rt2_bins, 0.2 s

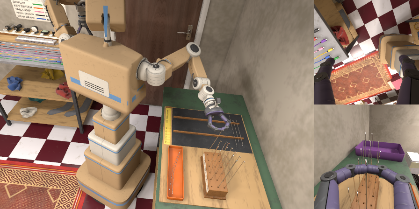R -48 -678 288, -77 -62 -15, -63 78 -3, 0, tips 0 -6 129, 0 5 130. L 348 469 244, 0 0 -100, -1 -100 0, 126, tips 0 75 146, 0 -74 147. Base. Camera -798 -649 1030, 68 28 -68, 46 -88 9

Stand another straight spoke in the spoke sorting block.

0 119 115 129 117 143 129 255 128 128 128 128 128 128 128 128 128 128 128 128 0 128 128 128 128 128 128 128 128 128
